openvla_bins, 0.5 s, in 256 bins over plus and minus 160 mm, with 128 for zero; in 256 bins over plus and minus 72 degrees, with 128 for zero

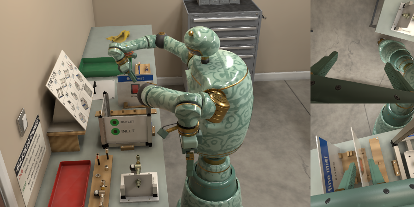R -123 -145 2143, 49 74 46, 4 51 -86, 31. L 107 190 1218, 3 85 52, -5 -52 85, 110. Base. Camera 1187, -3 -85 -52

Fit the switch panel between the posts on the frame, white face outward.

137 156 155 128 128 127 71 128 128 128 128 128 128 255 128 128 128
